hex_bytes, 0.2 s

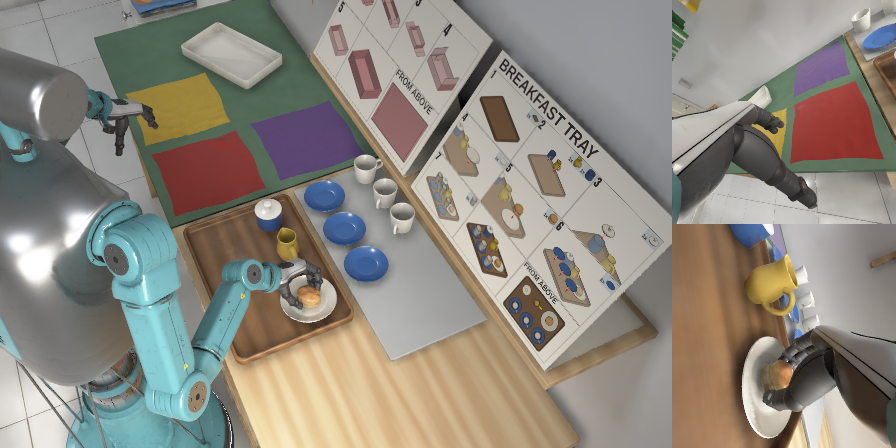R -83 1360 911, 39 91 -14, 55 -11 83, 42, tips 15 16 124, 21 73 125, 4 74 125. L -504 1191 1262, 0 100 0, -57 0 -82, 96, tips 15 12 123, 21 -106 124, 4 -106 125. Base. Camera 1392, -1 77 64, 100 1 0

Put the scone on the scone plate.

8008008008008008007FE7FF77880C80385480980485A80E800800800800800800000800800800800800800800800800800800800
